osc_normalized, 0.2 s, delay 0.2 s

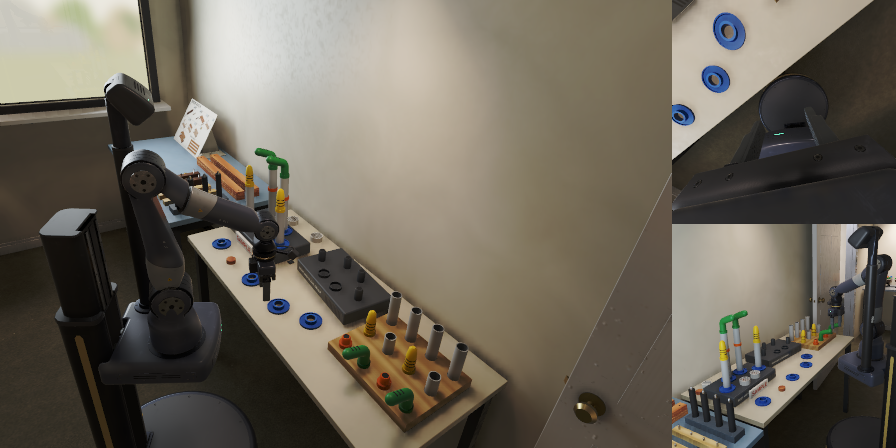R 316 59 247, 0 -1 -100, 19 -98 1, 59. Base. Camera 362 -995 1085, 13 86 -49, 99 -10 8

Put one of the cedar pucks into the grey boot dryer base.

[-0.083, 0.270, -0.084, 0.001, -0.003, 0.050, -0.08, 0.000, 0.000, 0.000]
